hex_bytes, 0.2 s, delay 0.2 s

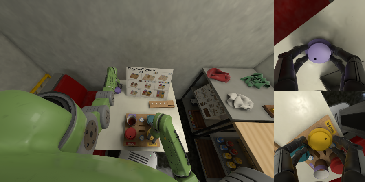R 119 685 127, 0 100 0, -56 0 -83, 73, tips 19 -44 146, 18 44 146, -18 44 147, -18 -45 146. L -212 792 580, 0 100 0, 58 0 82, 60, tips 18 37 147, 18 -39 147, -18 -40 147, -18 40 147. Base. Camera 814, 0 82 58, 100 0 0

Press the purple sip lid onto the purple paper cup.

7D2559856803802B1CAD480085A8018007B18018007B18018008518017FF80580A800800800A628007E07F98008327F38008327F48007CF7F3800800800
